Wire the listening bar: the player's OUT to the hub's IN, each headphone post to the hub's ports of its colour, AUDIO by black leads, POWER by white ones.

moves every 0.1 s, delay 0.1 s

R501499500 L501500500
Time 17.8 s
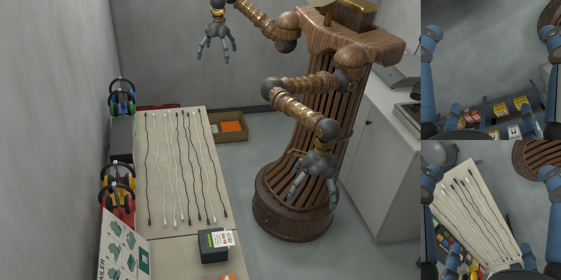C540 R510740725500600500545500411195t500390679i609500679m500609679r391500679e534693825 L600772502500600500455500589195t500610679i610500679m500390679r390500679e569721600

B502502498
B508507493
L501500500 B516514486
B524521480
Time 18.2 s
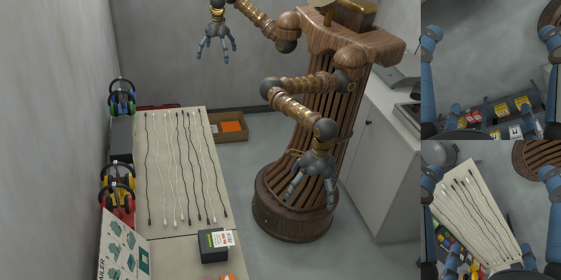C540 R510740726500600500544500410195t500390679i609500679m500609679r391500679e534693824 L597772501500600500456500590195t500610679i610500679m500390679r390500679e568721599

R500500496 B531527474
B536531470
B541534466
B544537463
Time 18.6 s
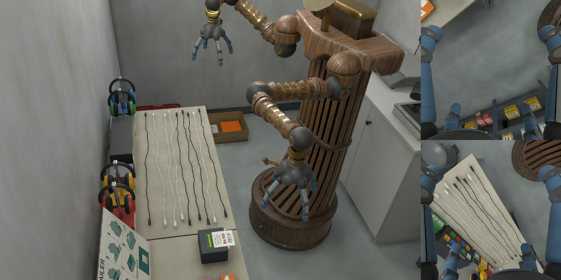C540 R503740720500600500536500407195t500390679i609500679m500609679r391500679e535693817 L571773489500600500464500593195t500610679i610500679m500390679r390500679e552721590

B545538461
B545538461
B544536463
B541534465
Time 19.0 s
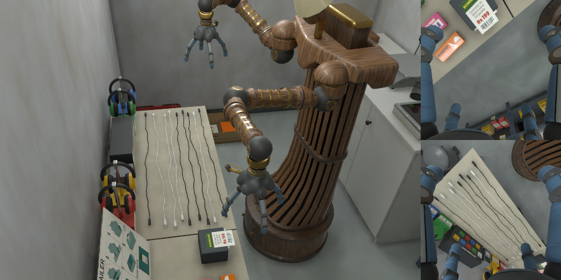C540 R494740714500600500525500403195t500390679i609500679m500609679r391500679e538693808 L534773477500600500475500597195t500610679i610500679m500390679r390500679e528721580

B536531469
B530527473
B524521479
B516514485
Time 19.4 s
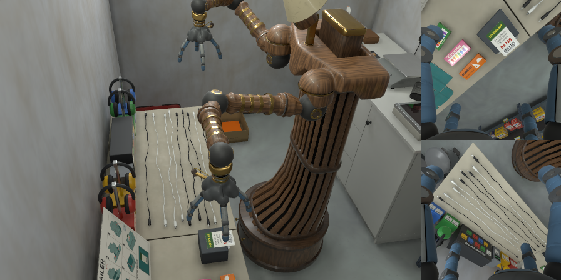C540 R487740710500600500516500401195t500390679i609500679m500609679r391500679e539693799 L505773471500600500484500599195t500610679i610500679m500390679r390500679e507721574

B508507492
hold
hold
hold
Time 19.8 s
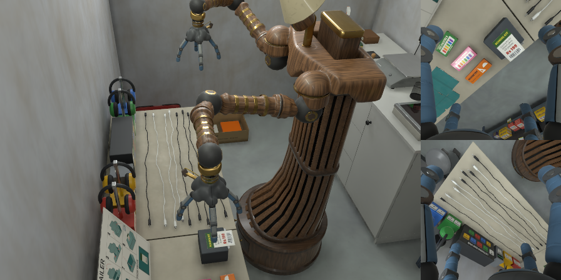C540 R486740710500600500514500401195t500390679i609500679m500609679r391500679e539693797 L499772470500600500486500599195t500610679i610500679m500390679r390500679e501721573

hold
hold
hold
hold
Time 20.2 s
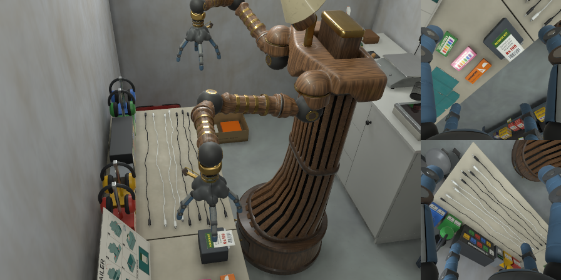C540 R485740711500600500514500401195t500390679i609500679m500609679r391500679e539693797 L499773471500600500486500599195t500610679i610500679m500390679r390500679e501721573

hold
hold
hold
R501498500 L501498500
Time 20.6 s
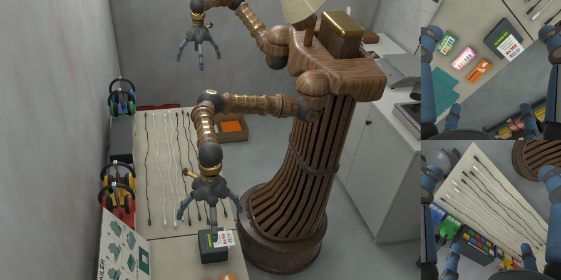C540 R486740711500600500514500401195t500390679i609500679m500609679r391500679e539693797 L499772471500600500486500599195t500610679i610500679m500390679r390500679e501721573

R501492499e497493498 L501493500e500494499
R501484499e497485498 L501485500e500486499
R502477500e496481498 L502477500e500481499
R502474500e496480498 L502474500e500480499
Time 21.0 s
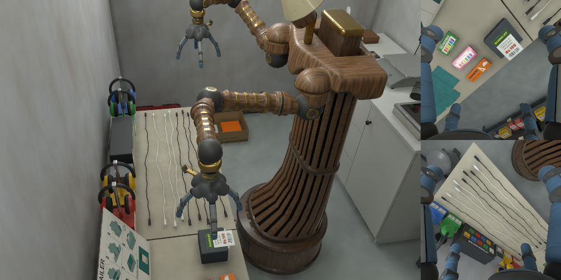C540 R485736710500600500514500401195t500390679i609500679m500609679r391500679e539690797 L499769471500600500486500599195t500610679i610500679m500390679r390500679e501717573

R502475500e497479498 L501475500e500480499
R501479500e497480498 L501479499e500481499
R501481500e497481498 L501481499e500482499
R501480499e496482498 L501481500e500482499
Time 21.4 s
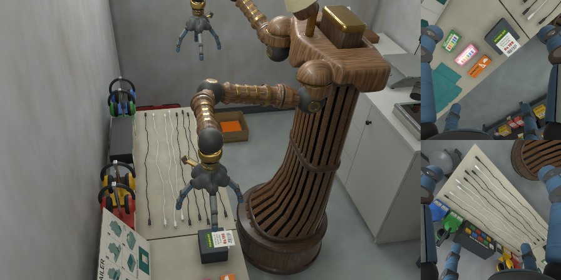C540 R485725711500600500514500401195t500390679i609500679m500609679r391500679e539680797 L499757471500600500486500599195t500610679i610500679m500390679r390500679e501708572

R501481500e496482499 L502481500e500483500
R502479500e497480499 L502479500e500481500
R502480500e497480499 L502480500e500481500
R502485500e496482499 L501486500e499484500
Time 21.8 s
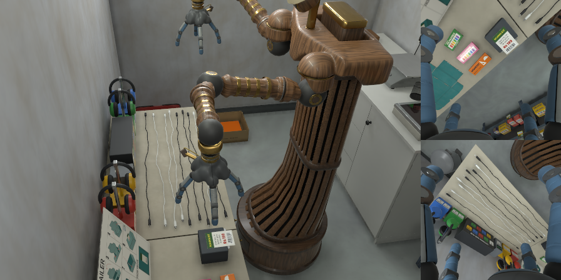C540 R485716711500600500514500401195t500390679i609500679m500609679r391500679e539672797 L499749471500600500486500599195t500610679i610500679m500390679r390500679e501699572

L501494500
hold
hold
hold
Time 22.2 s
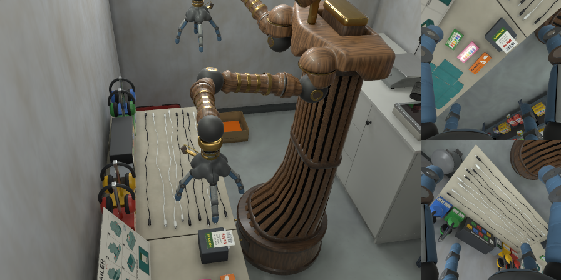C540 R485714711500600500514500401195t500390679i609500679m500609679r391500679e539667797 L499747471500600500486500599195t500610679i610500679m500390679r390500679e501695573

R502498500
hold
L502498499
L503495498499499500500
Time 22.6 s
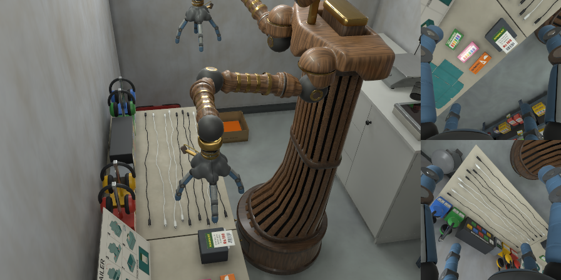C540 R485714711500600500514500401195t500390679i609500679m500609679r391500679e539667797 L499746471500600500486500599195t500610679i610500679m500390679r390500679e501695573

L505491497498498500500
L507486495497498500500
L509481493496497500500
L511476492495496501500
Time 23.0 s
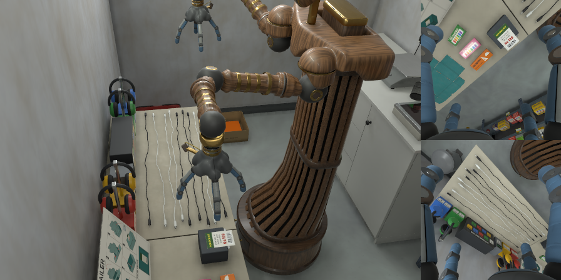C540 R485714711500600500514500401195t500390679i609500679m500609679r391500679e539667797 L500743469500600497484503599195t500610679i610500679m500390679r390500679e501694573

L513472491494496501500e501498497
L515467490493495501500e501499498
L516463490491494501500e501497497
L518458490490493501500e501495498
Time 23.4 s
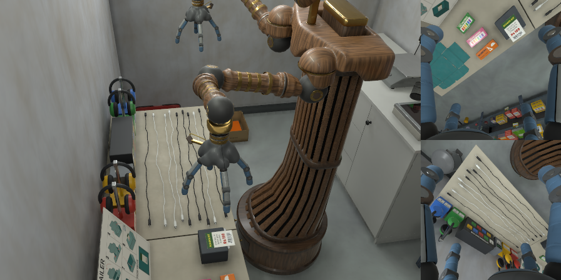C540 R485714711500600500514500401195t500390679i609500679m500609679r391500679e539667797 L506729464499599487476513596195t500610679i610500679m500390679r390500679e501692572

L520454492490493501500e501496498
L522450493489492501500e501496498
L524447495488492501500e501496500
L525444498488491502500e502493499
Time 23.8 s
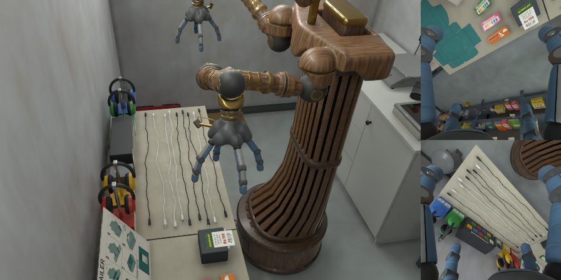C540 R485714711500600500514500401195t500390679i609500679m500609679r391500679e539667797 L514708460500596471465527590195t500610679i610500679m500390679r390500679e502689571

L527441501487491503500e502494499
L528439504486491503500e501496500
L528437508485490503500e501495500
L529436513485490503500e501495502
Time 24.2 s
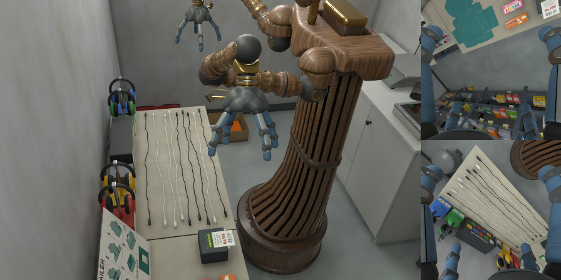C540 R485714711500600500514500401195t500390679i609500679m500609679r391500679e539667797 L526681460500588452452542577195t500610679i610500679m500390679r390500679e503685571

L530436517485490504500e502494501
L530435522484490504500e502493501
L530436526483490504500e501495501
L529438531483490505500e501496501
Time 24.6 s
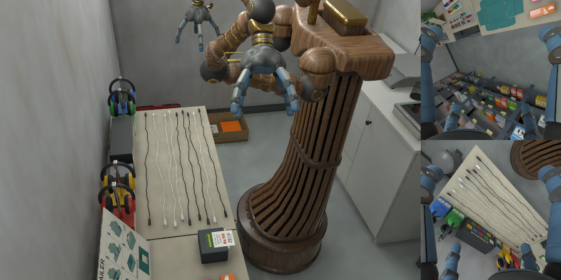C540 R485714711500600500514500401195t500390679i609500679m500609679r391500679e539667797 L538652468504574433438554557195t500610679i610500679m500390679r390500679e504681571

L528441535483490505500e501496501
L527443538483491504500e501497501
L526445540482493502500e501498500
L524446540482494496500e500501499
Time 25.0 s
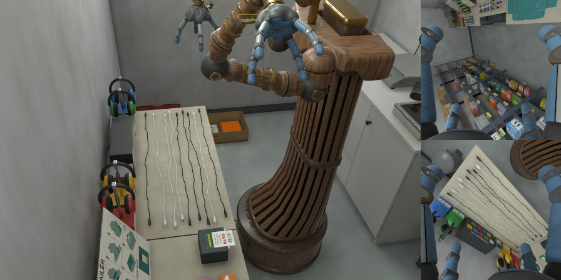C540 R485714711500600500514500401195t500390679i609500679m500609679r391500679e539667797 L550626484509555417428561533195t500610679i610500679m500390679r390500679e505678572

L521446540481495490500e499504497
L518448542481495487500e499505496
L515452545482495486500e499506496
L513456547483494485500e499506496
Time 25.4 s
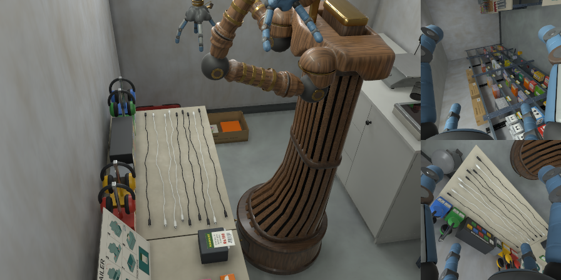C540 R485714711500600500514500401195t500390679i609500679m500609679r391500679e539667797 L558605500519531407434574512195t500610679i610500679m500390679r390500679e506677571

L510460549484494486500e499506495
L508464550485493487500e499506495
L506468549486493487500e499506495
L503473548486493488500e499507494
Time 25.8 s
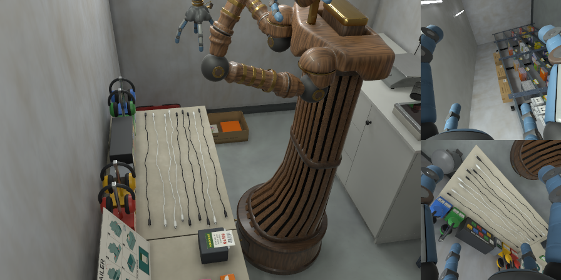C540 R485714711500600500514500401195t500390679i609500679m500609679r391500679e539667797 L563586522530503405450586487195t500610679i610500679m500390679r390500679e506678570

L501477546487493489500e498509495
L499481543489493490500e498508496
L498485541490493491500e499506496
L498488538491494491500e499507496
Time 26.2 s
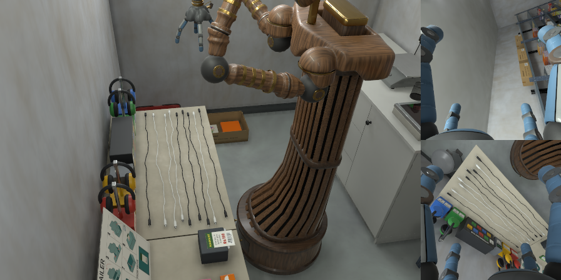C540 R485714711500600500514500401195t500390679i609500679m500609679r391500679e539667797 L563574546539477411469588464195t500610679i610500679m500390679r390500679e505679569

L498490533492494492500e499506496
L498492529493495494500e499506496
L498495524494496495500e499505496
L499496520495496496500
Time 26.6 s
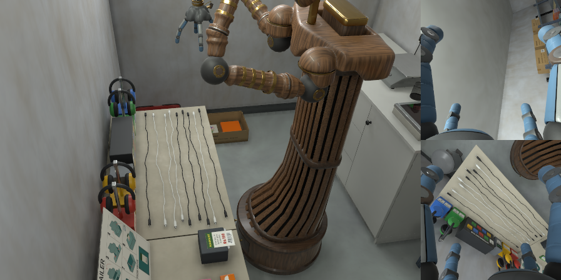C540 R485714711500600500514500401195t500390679i609500679m500609679r391500679e539667797 L561570560542464417480586453195t500610679i610500679m500390679r390500679e505680568

L499497515496497497500
L500498509497498498500
L501499504
hold
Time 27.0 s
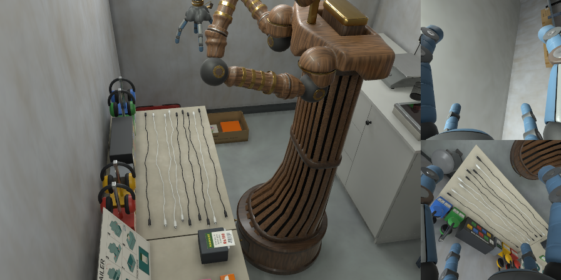C540 R485714711500600500514500401195t500390679i609500679m500609679r391500679e539667797 L560568568544457421487584447195t500610679i610500679m500390679r390500679e505682567

L503500499
hold
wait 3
L503499498
L504499497
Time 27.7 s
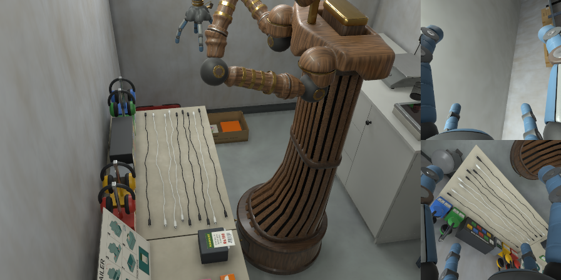C540 R485714711500600500514500401195t500390679i609500679m500609679r391500679e539667797 L560568568544457421487584447195t500610679i610500679m500390679r390500679e505682567

L504500497
hold
L502500498
hold
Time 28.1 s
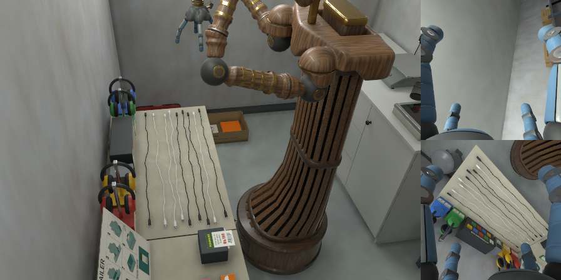C540 R485714711500600500514500401195t500390679i609500679m500609679r391500679e539667797 L561568568544457421487584447195t500610679i610500679m500390679r390500679e505681567

R500501499t500503500i497500500m500497500r503500500 L500499501499499498500t500497500i496500500m500504500r504500500
R493509501502497502500t500509500i491500500m500491500r509500500 L491496513496499493500t500491500i491500500m500509500r509500500
R485517503504494504500t500512500i488500500m500488500r512500500 L480494524493498488500t500488500i488500500m500512500r512500500
R482521505505493505500t500510500i489500500m500489500r511500500 L474494529491498485500t500490500i489500500m500511500r511500500e496516500
R482521505505493505500t500507500i489500500m500489500r511500500e491506496 L473496529491497485500t500493500i489500500m500511500r511500500
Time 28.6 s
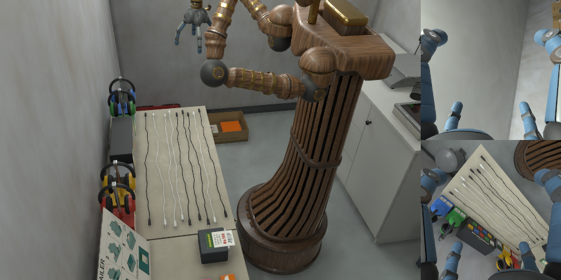C540 R482718712497600503518503402182t500399679i601500679m500601679r399500679e537669797 L556566573540448425496581442182t500601679i601500679m500399679r399500679e504684568

R484520504506493505500t500505500i489500500m500489500r511500500 L474498528491497485500t500495500i489500500m500511500r511500500
R485519503506493505500t500505500i489500500m500489500r511500500 L474500526491497485500t500495500i489500500m500511500r511500500
R486519503505493505500t500506500i489500500m500489500r511500500 L473503526491496485500t500494500i489500500m500511500r511500500
R486518503505493505500t500508500i489500500m500489500r511500500 L471504526491495485500t500492500i489500500m500511500r511500500
